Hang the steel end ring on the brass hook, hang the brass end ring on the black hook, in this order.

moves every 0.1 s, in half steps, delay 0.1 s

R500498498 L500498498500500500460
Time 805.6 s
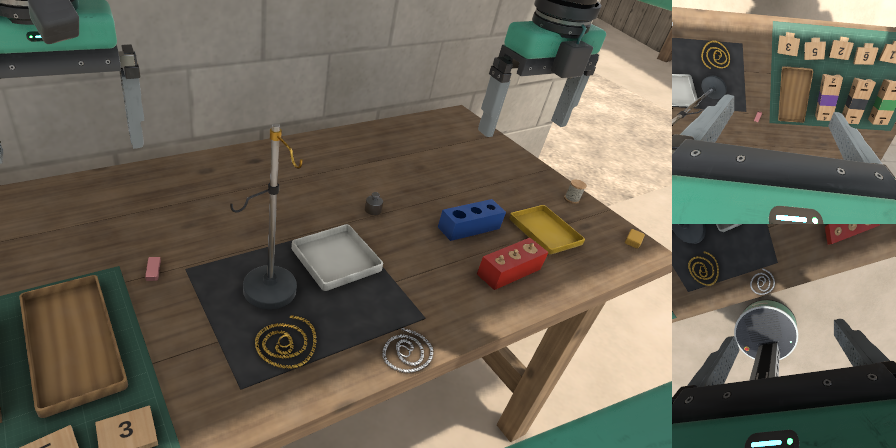C538 R570577408500600500592500540110e658535378 L445572362500600500408500461110e416530274

L506502500498496500460
L516510500496492499460
L535528507495486497460
L557546512493480496476
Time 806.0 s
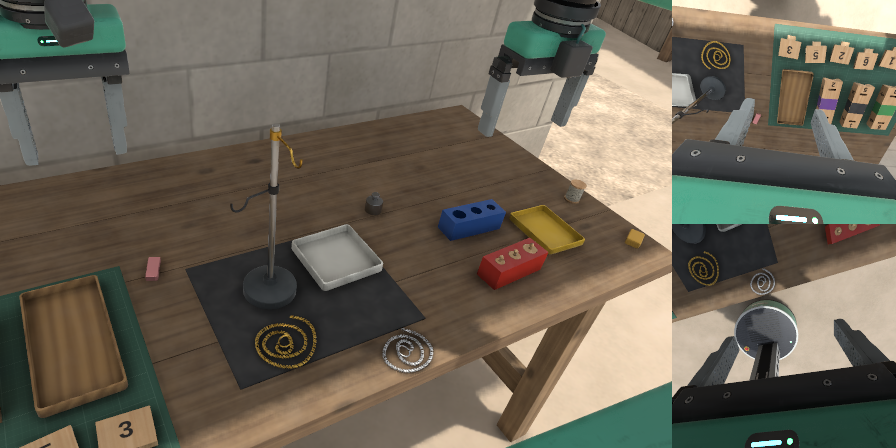C538 R570576408500600500592500540110e658535378 L448574362501600498410500457056e416530276

L576564517493476496500e520500552
L590574521491474494500e524500562
R503498497 L596580520492474492500e526506568
L596580520492474492500e528512569
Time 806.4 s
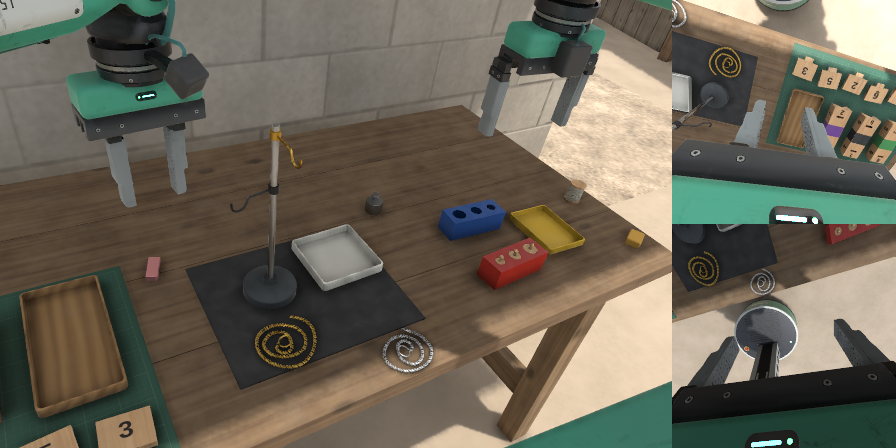C538 R570576408500600500592500540110e658535378 L465589367506599491419500441042e420530286

L596580518492474492500e529518571
L599580517492474490500e531520572
L597580514494472490500e532524570
L597580514494472490500e534528569
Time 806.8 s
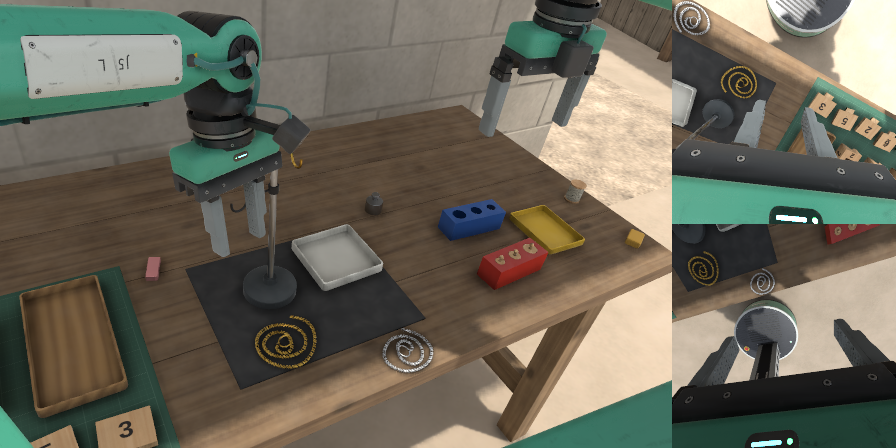C538 R570576408500600500592500540110e658535378 L487607371514598486433499426042e426532301

L597578514495472488500e536534569
L596578518495472488500e539538568
L595580524495472488500e542544569
L594578530497472487500e547548568
